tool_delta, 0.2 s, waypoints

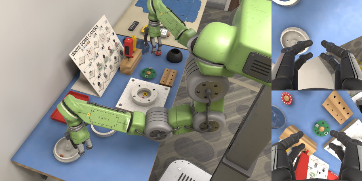R 110 858 1163, 0 100 -1, 40 -1 -92, 64, tips 18 -40 146, 18 40 147, -18 40 147, -18 -40 147. L -209 910 539, 0 100 0, 63 0 -78, 19, tips 18 18 146, 18 -18 146, -18 -18 146, -18 18 146. Base. Camera 1042, 1 72 69, 100 -2 0

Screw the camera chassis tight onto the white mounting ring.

R497501499500500500501t500500500i500500499m500500500r500500500 L496498502500500498503t500504500i500496500m500496500r500504500 B500500500
